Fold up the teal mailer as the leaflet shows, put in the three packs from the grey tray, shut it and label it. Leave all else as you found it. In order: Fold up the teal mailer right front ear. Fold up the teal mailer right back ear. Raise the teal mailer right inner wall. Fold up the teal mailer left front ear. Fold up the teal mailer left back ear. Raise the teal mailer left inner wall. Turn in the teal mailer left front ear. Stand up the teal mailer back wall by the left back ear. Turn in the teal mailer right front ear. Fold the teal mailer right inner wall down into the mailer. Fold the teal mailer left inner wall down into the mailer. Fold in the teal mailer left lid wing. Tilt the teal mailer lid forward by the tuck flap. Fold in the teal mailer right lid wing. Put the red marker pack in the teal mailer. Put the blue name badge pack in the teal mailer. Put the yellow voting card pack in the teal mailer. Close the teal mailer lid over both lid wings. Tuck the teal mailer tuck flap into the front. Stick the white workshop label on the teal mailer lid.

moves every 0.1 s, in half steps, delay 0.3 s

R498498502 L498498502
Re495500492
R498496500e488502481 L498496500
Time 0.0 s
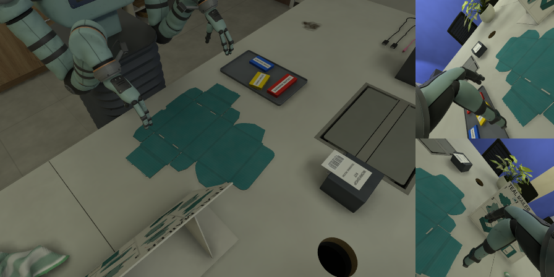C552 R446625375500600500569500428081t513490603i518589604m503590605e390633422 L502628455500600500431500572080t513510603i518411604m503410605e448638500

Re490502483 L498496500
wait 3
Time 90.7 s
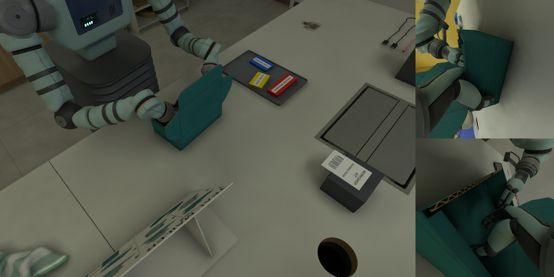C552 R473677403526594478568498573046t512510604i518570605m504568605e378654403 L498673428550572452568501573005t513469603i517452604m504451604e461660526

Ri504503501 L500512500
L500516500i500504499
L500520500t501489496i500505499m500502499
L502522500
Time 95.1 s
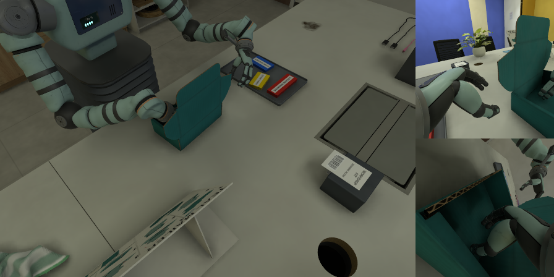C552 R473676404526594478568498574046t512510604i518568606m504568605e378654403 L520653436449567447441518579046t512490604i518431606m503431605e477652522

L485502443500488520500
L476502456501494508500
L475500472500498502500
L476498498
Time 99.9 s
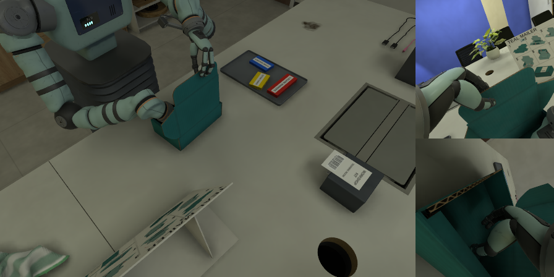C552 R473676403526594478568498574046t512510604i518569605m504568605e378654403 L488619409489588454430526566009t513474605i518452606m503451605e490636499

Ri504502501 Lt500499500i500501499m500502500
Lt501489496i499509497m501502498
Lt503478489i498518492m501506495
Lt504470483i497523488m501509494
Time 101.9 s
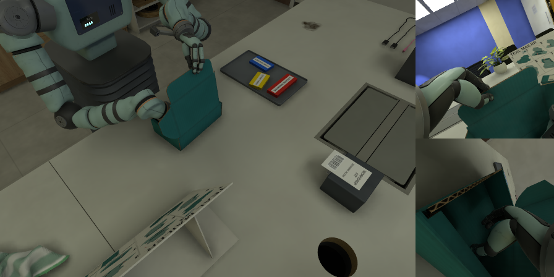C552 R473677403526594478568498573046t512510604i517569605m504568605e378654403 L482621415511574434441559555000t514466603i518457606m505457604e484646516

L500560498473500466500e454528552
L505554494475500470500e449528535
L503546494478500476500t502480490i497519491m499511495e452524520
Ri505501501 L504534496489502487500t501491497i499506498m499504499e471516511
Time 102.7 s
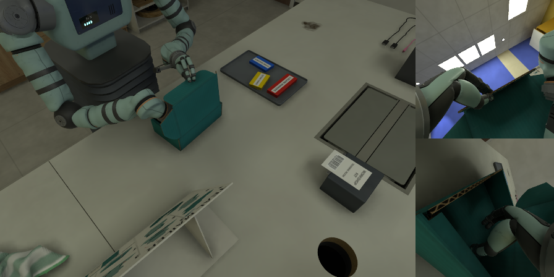C552 R473677404526594478568498573046t512510604i517569605m504568605e379654403 L479633417534533412474593525003t513467603i519454607m506450606e469656533

Lt501505500i500495499m500500499
Lt499513501i499485499m499494498
Ri504501501 Li499488497m499494498
L500502498t498507501i498491497m498496498
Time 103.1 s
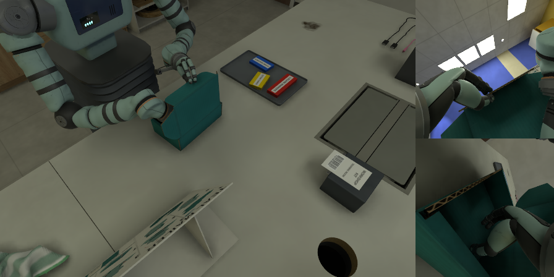C552 R473677403526594478568498573046t512510604i518569605m504568605e379654403 L480635417534534412473593525008t514469603i519450607m506446606e469656533

L500500500i499500499m498500498
L502492500505500506500i500503501m498502499
L502486500509500509500m498504499
Ri503501501 L500478502511500513500i500504501m498504500
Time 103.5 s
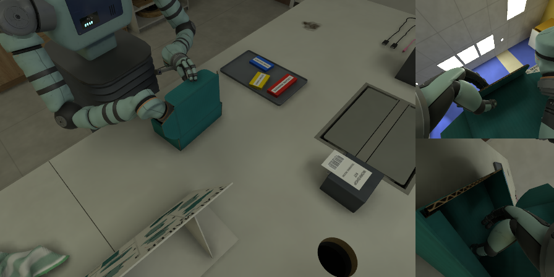C552 R473677403526594478568498573046t512510604i518569605m504568605e379654403 L480635417534534412473593526030t513480604i518437604m505437605e469656533

L500474500515500517500m499504500
L504472498517500517500i500503500m499504500
Ri503501501 L504472498515500515500t500505500i500498500m499498500
L499478508509500509500t500507501i500494500m501494501
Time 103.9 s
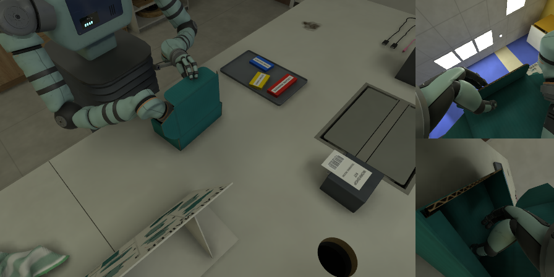C552 R473676403526594478568498573046t512510604i518569605m504568605e379654403 L479631417531543415466588532028t513480604i518440605m502439604e473654531

L496482522505500506500t500503501i500497500m502496501
L495484541507498507500t500506500i500493500m502493501
R498514498 L497488552515498511500t500505500i500494500e511488529
R496504500 L502508546530496522500e515488513
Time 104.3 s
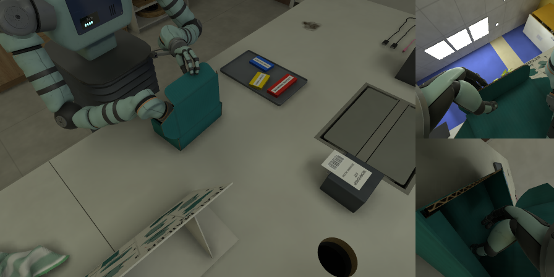C552 R473676403526594478568498574046t512510604i518569606m504568605e378654403 L479627418526553419458582540034t513484605i518437606m502437605e477652529

R494486501 L509526533543494532500e513494487
R490452501 L506534528547494536500e508498471
R486420501i499499499 L504536528549494534500e503500462
R478414496506506501500i497499499 L502536528549494534500e500502454
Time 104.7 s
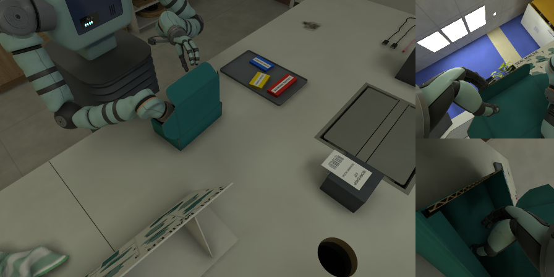C552 R472676404525594477568500574047t512510604i519570606m504568605e379654403 L480628429520569430447568552045t512489605i518432606m504432606e479650532

R469422487514512501500 L504536522549496536500e499500446
R461446471528522502500 L505536512547498532500e505496443
R456472458540534503500 L502534502542506522500e510490451
R452486452544538502500 L500526496526526504500e515488483
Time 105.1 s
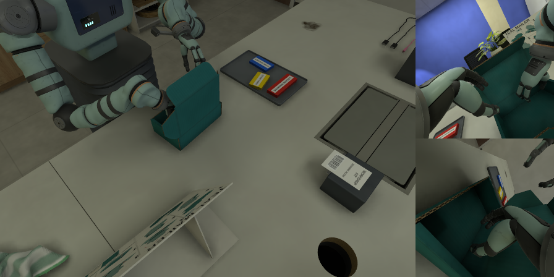C552 R469660403524595479570498571046t512510604i519569605m504568605e379650397 L481637435501592461432529567046t512490605i518431606m504431606e479650523

R448490450546538502500 L495518494511544485500
R448492450546540502500 L494516495504552478500
R448492450544540502500 L493514493502556476500
R447492448544538502500e453508508 L495514486500556476500
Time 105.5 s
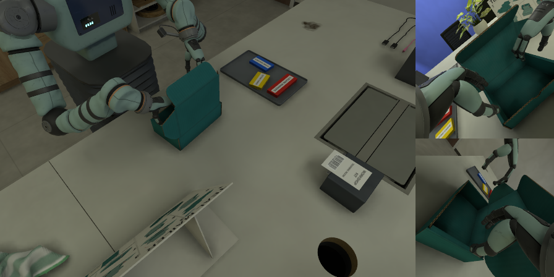C552 R459654394520598503585481549046t512510604i518569605m504568605e368652394 L481644436489598486440504580046t512490605i518431606m504431606e482648519

R454494450546538502500 L494516482500556478500
R466496453546540502500 L492516483502556478500
R482496453544540502500 L492514483502556478500e510492495
R504500455544538502500 L494512480500554478500
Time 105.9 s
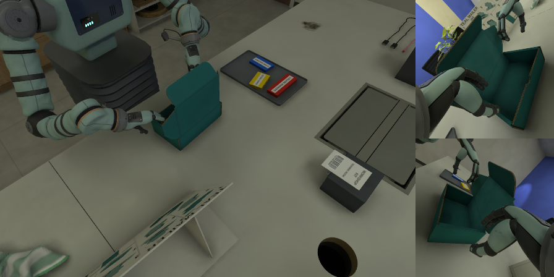C552 R447653384524592530595471512046t512510604i518569605m504568605e357653395 L480648433502599489479511597046t512490605i518431606m504431606e486645522

R524502458544538502500 L494514480500554476500
R545504460544540502500 L494516482500556476500
R557504463542540500500e551504512 L495516484500556478500
R559506465542540500500e555504513 L497516486502554478500
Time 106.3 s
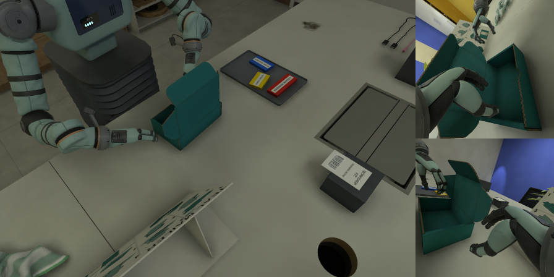C552 R446652374536577552593475473046t512510604i518569605m504568605e356654396 L479651429514598487523510597046t512490605i518431606m504431606e488643521

R560504471542538502500e553500511 L497522486502550478500
R562502495532528501500e552500516 L502552480501532486500
R560500519518518500500 L510578475
R545498528508510501500 L512578479e463534491
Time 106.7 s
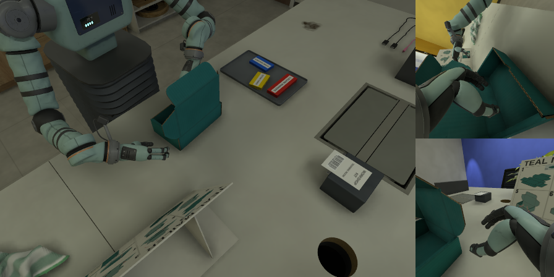C552 R458653365552558563580491441046t512510604i518569605m504568605e367654398 L479656425525595480561501579046t512490605i518431606m504431606e491640517

R528496526 L509566485
R511496515 L503544494
R503496506498500498500 L500526498
L498518500
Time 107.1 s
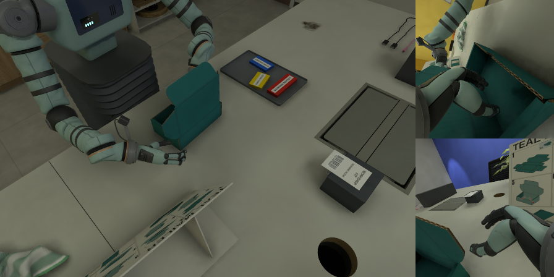C552 R470654368559549563573501431046t512510604i518569605m504568605e373655402 L481672419526594478569498573046t512490605i518431606m504431606e485646515

L500516502500500500500
hold
hold
hold
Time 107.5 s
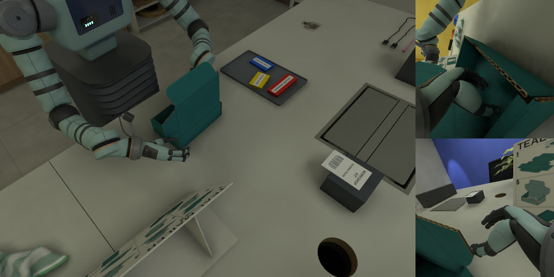C552 R471653369560550563573500431046t512510604i518569605m504568605e374655403 L481676419526594477569499573045t512490605i517433605m504431606e483647515

Li502497501
hold
Li503496501
hold
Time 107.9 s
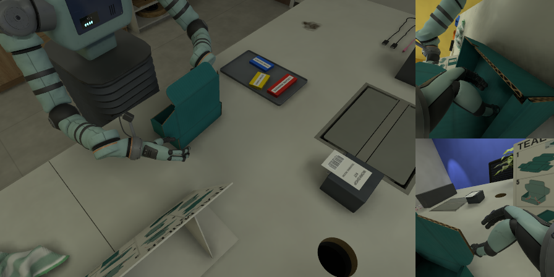C552 R471653369560550563573500431046t512510604i518569605m504568605e374655402 L481677419525594476569501572045t512490605i517433605m504431606e483647515

R498496500
Li503496501
hold
Li504495501
hold
R496498504500498500500
R487500513
R478502522500498500500 Li504494501
R472502528t501499501 Li504494501
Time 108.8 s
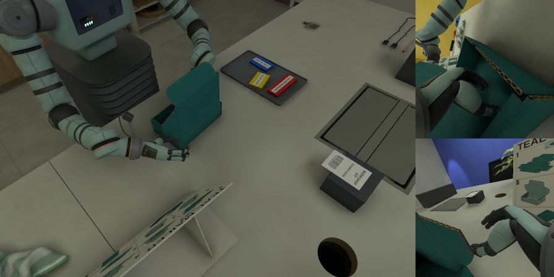C552 R471653369560550563573500431046t512510604i518569605m504568605e374655402 L481677419525594475569501573045t512490605i517432605m504431606e483647515

R475502532e463510509 Li504494500
R481504536e464508507
R489504539t501496500 Li503494500
R499502538t501494500
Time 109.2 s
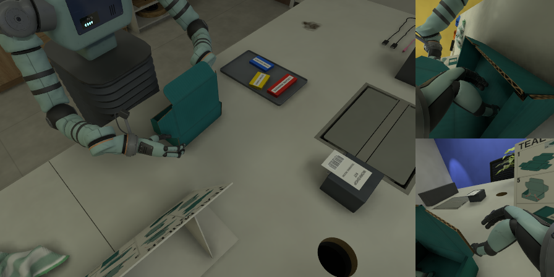C552 R466654375559550563573500432044t512512604i518569605m504568605e367657405 L481676419524594475569501573045t512490605i518432606m504431606e483647515

R509498535t500492500 Li503493501
R517494531t501492500e498500496 L500514502
R516494523t501493500e495496484
hold
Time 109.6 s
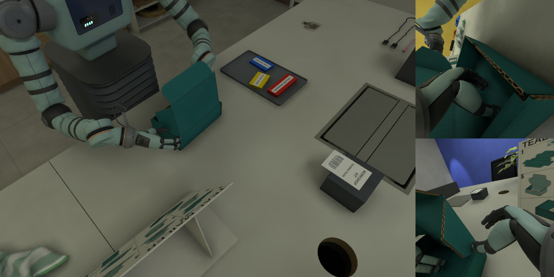C552 R464655382559550563573500432042t512514604i518569605m504568605e364659409 L481677418525594476569501573046t512490605i518432605m504431606e483647515

R498498498 Li503493501
R487496489t502498500 Li503492501
R472490476t502499500
R454486460
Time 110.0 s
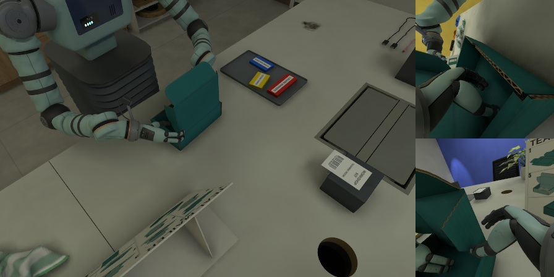C552 R466654386559550564574500432049t512507604i518569605m504568605e363659407 L481677419525594475569501573046t512490605i518432605m504431606e483647515

R450478452496496496500t500501500i500499500 L498508500
R458470455487488489500t500510500i500494500m500498500e475486470 L498496500i504492500
R471464466476480482500t500521497i500487498m500494499e492486473 L496472502
R486460479468474477500t500502500i500499500m499500500e504486476 L494438505
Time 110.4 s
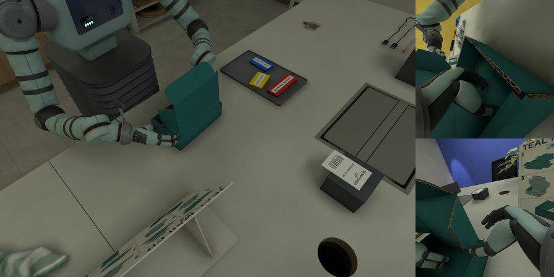C552 R459652380559550564574499433050t513506604i518569605m504568605e356657402 L481676419525594476569501573046t512490605i517431606m504431606e483647515

R495458486464470473500t499496500i500504500m500501500e516484477 L495412512500498498500i498504500
R499458490461468471500i500507501m500502501e524484476 L498406520500496500500i497506500
R506460497464470473500e530486477 L503424530501482506500i497506500
R517462507468472477500e536488481 L510456541501462514500
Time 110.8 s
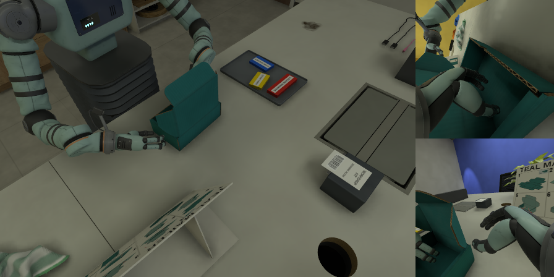C552 R454646373556554563581480445030t513520603i518560604m504565604e355655398 L481670419526594477569499573050t512490605i521424606m504431606e486645515

R521468514474478480500 L517480553503448516500
R517478517483486487500 L521488558503444516500
R511486513489492493500 L519490561502444518500e489510553
L517492563502444518500e484510552
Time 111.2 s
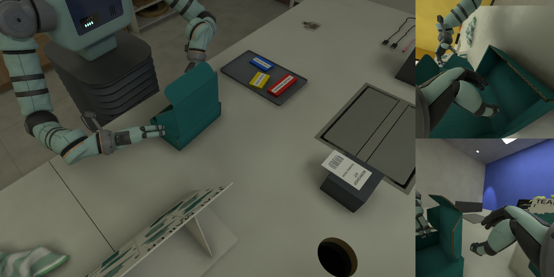C552 R456637372553560560583450477043t512512604i518567605m504567605e363651392 L482654427524596483552502585046t512490605i518430606m504431606e491640521

L521492562502444518500e488504549
L523492560503444516500e492500545
L525494556503444516500e493498539
L529494552501444516500e495496533
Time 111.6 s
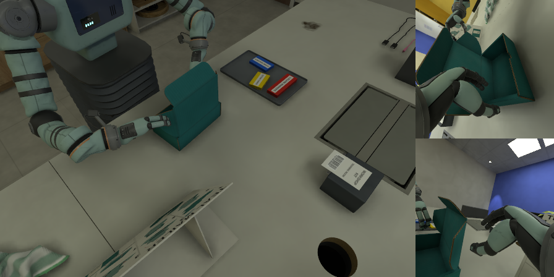C552 R458635374553561558582444485043t512511604i518567605m504567605e365650392 L487653441516598493511505599046t512490605i518431606m504431606e489641533

L538494545501450516500t500506500i500495500m500494500e498494528
L552494542503456512500t500512500i500489500m500488500e502488526
L569496534503468508500t500513500i500488500m500487500e504484522
L586498523500480504500e509486511
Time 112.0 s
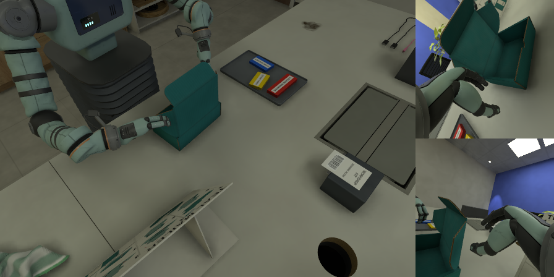C552 R458635374553561559582444485043t512511604i518567605m504567605e365651392 L493652453505600499468502595047t512490605i518430606m504431606e488641542

L597498512500486500500e514488499
L603500503500488498500
L602500499500490498500
L600500499500490498500
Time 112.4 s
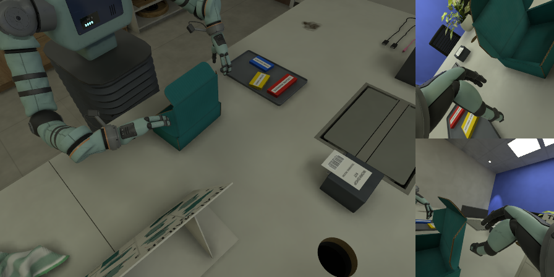C552 R458635374553561558582444485043t512511604i518567605m504567605e365650392 L507651459499600501450499586072t512503605i518418606m504419606e489638545

L600498499500488498500
L600500499500486498500
L602500497500486496500
L602500497500488496500
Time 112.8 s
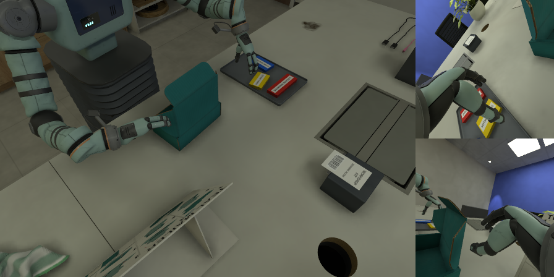C552 R458635374553561558582444484043t512511604i518567605m504567605e365651392 L533652459499600501441499581074t512504605i518418606m504417606e494634540

L594510498500490498500
L580526499500492498500
L560530499
L536524499
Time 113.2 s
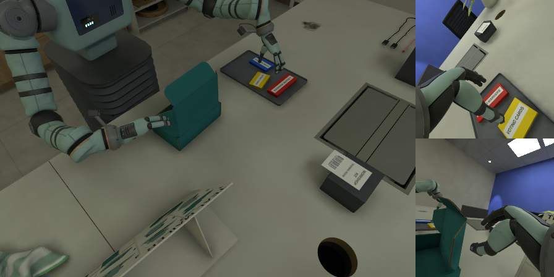C552 R458635374553561558582444484043t512511604i518567605m504567605e365651392 L556653458499600500433499575074t512504605i518418606m504417606e500629531

L518514498
L506504499
L498498500
hold
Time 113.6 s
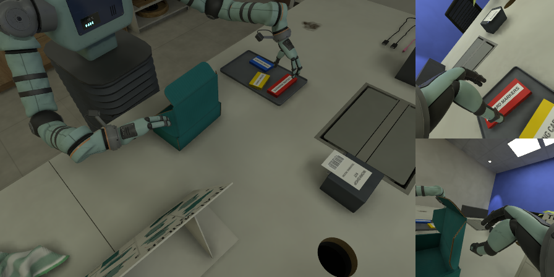C552 R459635374553561558582444484043t512511604i518567605m504567605e365651392 L568659458499600500431499573074t512504605i518418606m504417606e501627526

hold
hold
hold
L496494500
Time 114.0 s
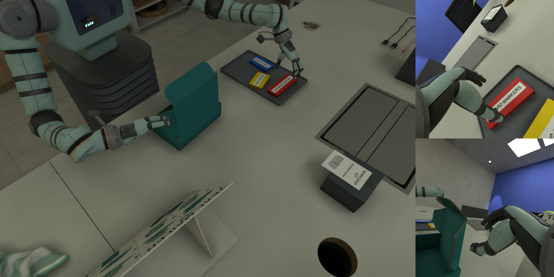C552 R458635374553561558582444484043t512511604i518567605m504567605e365651392 L568660458500600500431499573074t512504605i518418606m504417606e501628526

R496496502 L494494501
hold
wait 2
L498508502t500497500i500503500m500504500
L496520504t500496500
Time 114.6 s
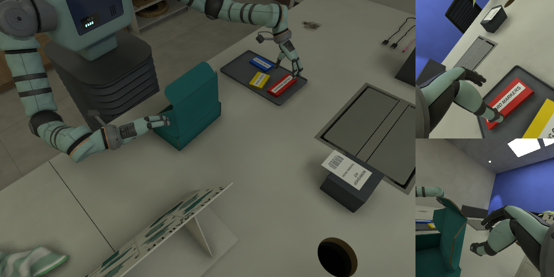C552 R458635374553561558582444484043t512511604i518567605m504567605e364651392 L568660458500600500431499573074t512504605i518418606m504417606e501628526

L492536505i500503500
L493548507500498500500t500499500i499500500m500500499
L494546505t500495500i500503500m500502499
L496538502t500501500i500499500m499500500
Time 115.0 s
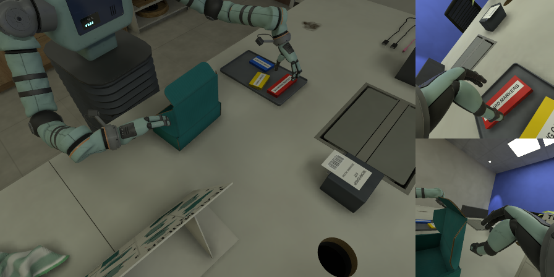C552 R458635374553561558582444484043t512511604i518567605m504567605e364651392 L567665459500600501431499573067t513500605i518421606m504421606e500630526

L496528502t500496500i500502500m500502500
R498498500 L496522502t500501499i500500499m500500501
L498510500t500498500i500501500m500502500
Lt500502500m500499500
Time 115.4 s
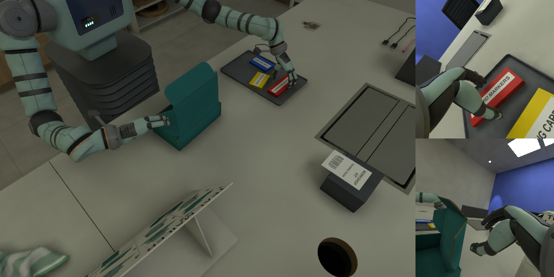C552 R458635374553561558582444484043t512511604i518567605m504567605e364651392 L567674459499600501431499572065t513499605i518421606m503422605e497633526

hold
L498496502t500498500i500502500m500503500
Li500503500m500505500
Lt500497500m500505500
Lt500496500i500503500m500505500
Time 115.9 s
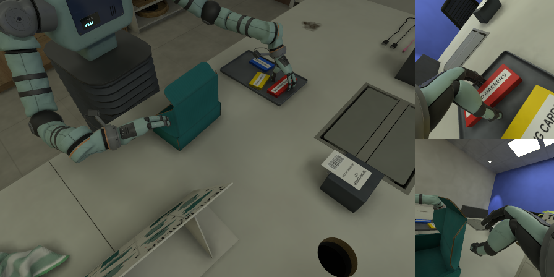C552 R458635374553561558582444484043t512511604i518567605m504567605e364651392 L567676459499600500431499572064t512499605i518422606m503422605e497633526

Li500503500m500505500
Lt500497500i500503500m500505500
Lt500497500i500503500m500505500
Lt500497500i500503500m500505500
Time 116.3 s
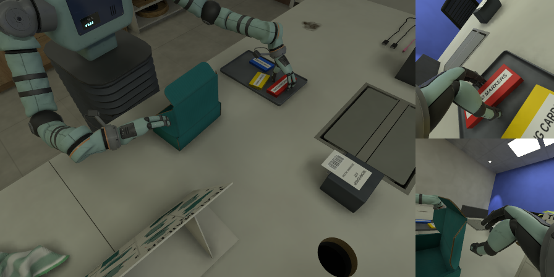C552 R458635374553561558582444484043t512511604i518567605m504567605e364651392 L567676459500600501431499572055t513495605i518426606m503428605e497633526

Lt500496500i500504500m500505500
Lt500501500i500504500m500500499
Li500504500m500499500
Li500505500
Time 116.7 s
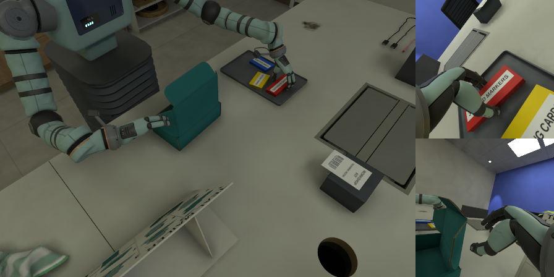C552 R458635374553561558582444484043t512511604i518567605m504567605e364651392 L567676460500600501431499572049t513493605i517429606m503433606e497633526

hold
Lt500495500i500502500m500502500
Lt501489499i500503499m500504499
Lt501485499i500506499m500505499
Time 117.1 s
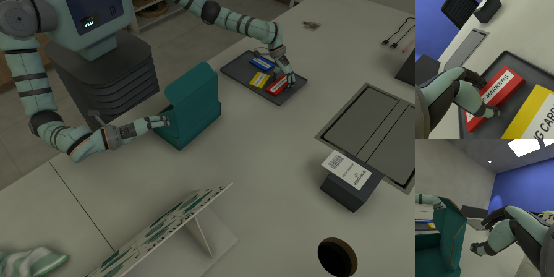C552 R458635374553561558582444484043t512511604i518567605m504567605e364651392 L567676460500600501431499572049t513494605i517433606m503432605e497633526

Lt501488499i500507499
Lt500487499i500510499m500506499
hold
hold
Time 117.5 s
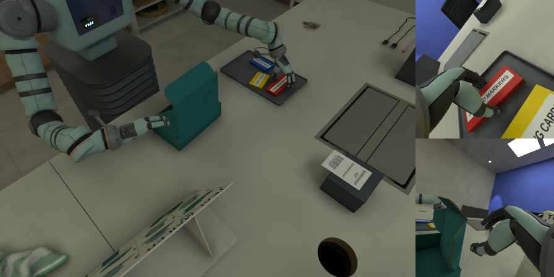C552 R458635374553561558582444484043t512511604i518567605m504567605e364651392 L567676460500600501431499572045t513491605i518433605m503433605e497633526

hold
hold
L498494500
L498484500
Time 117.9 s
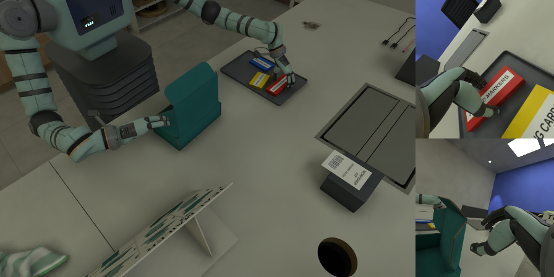C552 R458635374553561558582444484043t512511604i518567605m504567605e364651392 L567676460500600501431499572045t513492605i518434606m503434605e497633526

L498468500
L498444500
L494422501
L480410500e509486507
L460412499
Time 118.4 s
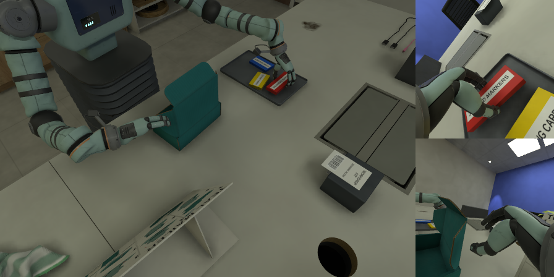C552 R458635374553561558582444484043t512511604i518567605m504567605e364651392 L567670459500600501431499572045t513492605i518434606m503434605e498631527

L432438498500498500500
L409468498
L397486497
L395494495500498502500
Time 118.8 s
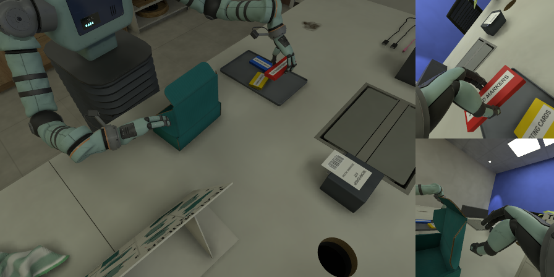C552 R458635374553561559582444484043t512511604i518567605m504567605e364651392 L558653459500600500430500572045t513492605i518435606m503434605e499630531

L395496495
L393496495500498502500
L393498495
L393500495500498502500e476524500
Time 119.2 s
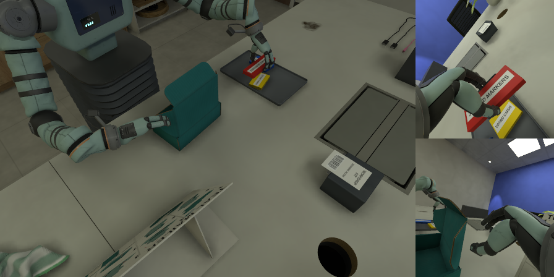C552 R458635374553561559582444485043t512511604i518567605m504567605e364651392 L536651458501600500429500571045t513492605i518435606m503434605e494635538

L393500495e475526494
L393500493
L395500489500498502500
L398500481t502486499
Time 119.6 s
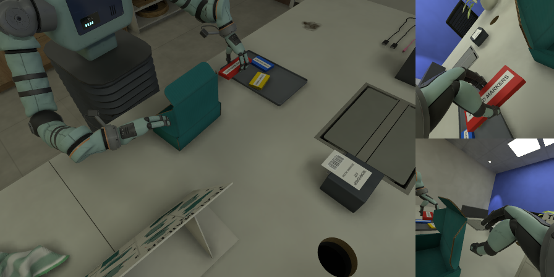C552 R458635374553561559582444485043t512511604i518567605m504567605e364651392 L516651458501600500428500570045t513492605i518435606m503434605e490639540

L404500462
L413502443
L426502430500500502500
L437502421
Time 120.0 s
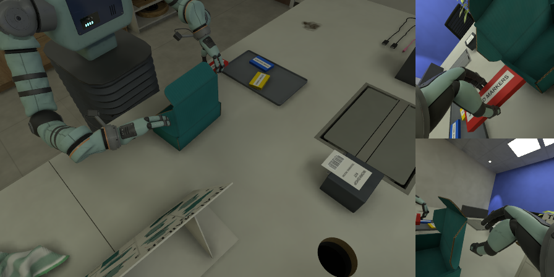C552 R458635374553561558582444484043t512511604i518567605m504567605e364650392 L492652453501600500427500569045t513492605i518434606m503434605e485645532

L446504414
L456506411
L467508415
L475508424
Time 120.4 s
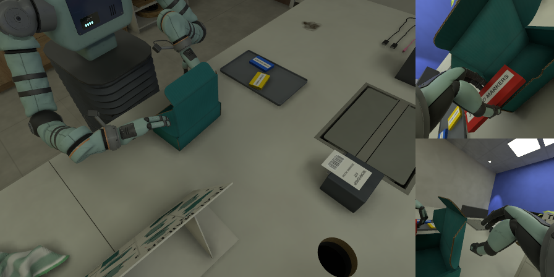C552 R458635374553561558582444484043t512511604i518567605m504567605e364650392 L477653435500600501427500568045t514492605i518434606m503434605e479649511

L483504445e502482456
L491502469t500486498e506486473
L497500488e505492490
Le504496498
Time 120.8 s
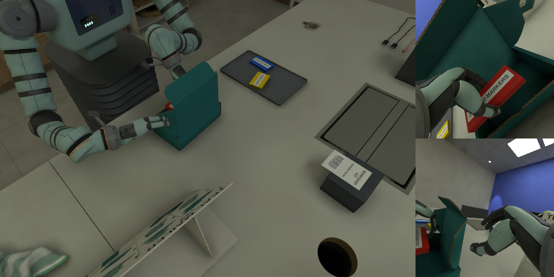C552 R458635374553561559582444484043t512511604i518567605m504567605e364651392 L471655418500600501427499569045t514492605i518434606m503434605e476646496

L500496502
hold
hold
hold
